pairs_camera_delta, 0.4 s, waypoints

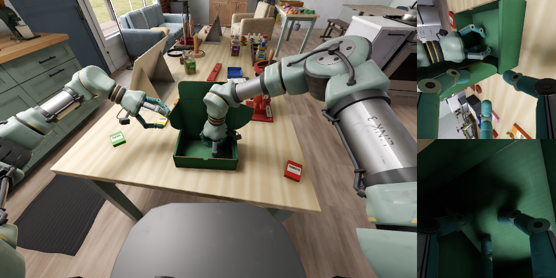R 22 34 653, -4 66 75, -88 34 -34, 45, tips 0 -32 145, 24 13 145, -28 16 146. L -164 -80 576, 79 39 47, -54 80 25, 56, tips 0 36 146, 31 -18 146, -32 -18 146. Base. Head 0 47. Camera 1298, 0 -68 -73

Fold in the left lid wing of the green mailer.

R: position x=-2 y=+9 z=+7 rotation rx=-0.9 ry=-1.2 rz=+0.6 grip=+4 thumb thumb_x=+0 thumb_y=-1 thumb_z=+2 index index_x=+3 index_y=+3 index_z=+2 middle middle_x=+0 middle_y=+0 middle_z=+0 | L: position x=+46 y=+1 z=-2 rotation rx=-4.3 ry=+1.2 rz=+1.5 grip=+1 thumb thumb_x=+0 thumb_y=-1 thumb_z=+0 index index_x=+0 index_y=+0 index_z=+0 middle middle_x=+0 middle_y=+1 middle_z=+0 | base forward=+0 left=+0 turn_left=+0.0
